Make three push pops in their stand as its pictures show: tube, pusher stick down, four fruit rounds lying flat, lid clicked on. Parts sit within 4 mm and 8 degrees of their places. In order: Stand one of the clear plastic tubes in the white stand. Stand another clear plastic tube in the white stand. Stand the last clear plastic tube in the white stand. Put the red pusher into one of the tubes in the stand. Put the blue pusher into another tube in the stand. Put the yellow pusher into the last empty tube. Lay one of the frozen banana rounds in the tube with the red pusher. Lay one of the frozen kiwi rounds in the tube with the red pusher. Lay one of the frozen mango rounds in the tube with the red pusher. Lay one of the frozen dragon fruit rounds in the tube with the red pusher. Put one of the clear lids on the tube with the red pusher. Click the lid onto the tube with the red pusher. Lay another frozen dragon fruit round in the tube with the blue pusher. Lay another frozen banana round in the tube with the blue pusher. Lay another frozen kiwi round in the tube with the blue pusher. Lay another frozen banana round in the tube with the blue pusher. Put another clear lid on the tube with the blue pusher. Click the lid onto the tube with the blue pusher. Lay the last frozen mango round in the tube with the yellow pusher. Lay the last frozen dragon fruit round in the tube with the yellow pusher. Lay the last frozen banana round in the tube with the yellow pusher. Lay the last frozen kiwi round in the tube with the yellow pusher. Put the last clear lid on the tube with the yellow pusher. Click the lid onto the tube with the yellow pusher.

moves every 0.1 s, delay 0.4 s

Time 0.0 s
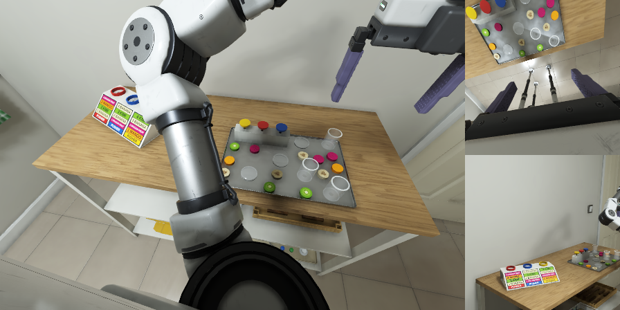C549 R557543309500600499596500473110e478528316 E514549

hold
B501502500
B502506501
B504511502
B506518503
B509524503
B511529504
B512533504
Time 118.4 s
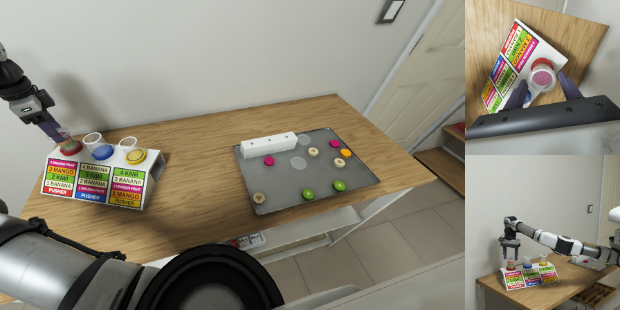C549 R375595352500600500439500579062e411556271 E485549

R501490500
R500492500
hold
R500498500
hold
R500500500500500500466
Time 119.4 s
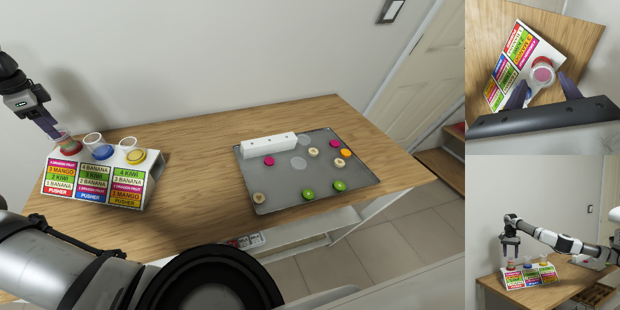C549 R376591352500600500439500579062e412554272 E485549

hold
hold
hold
R500502500
R500505500
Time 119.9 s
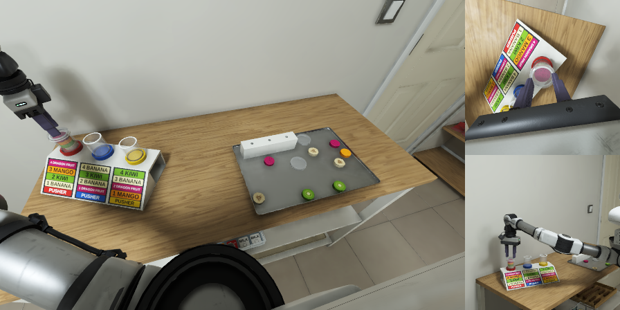C549 R375591353500600500439500579029e412554272 E485549

R500508500
R500509500
R500512500
R499515500
R499516500
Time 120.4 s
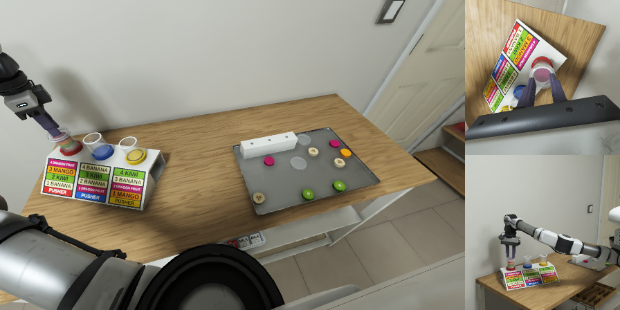C549 R376592353500600500439500579028e412555272 E485549

hold
R498513500
R498507501
R497502501
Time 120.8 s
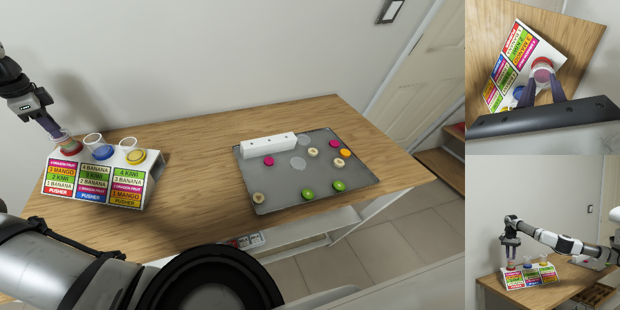C549 R375593353500600501439499579028e411555272 E485549

R498499501
R499498500
hold
hold
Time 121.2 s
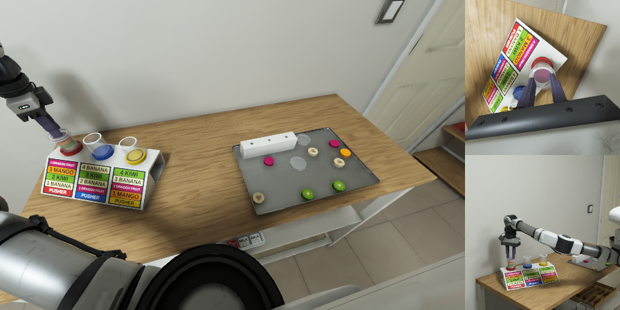C549 R375593353500600500439500579028e411555272 E485549

hold
R501490500
R506480500500501500518
R524478500500506500500
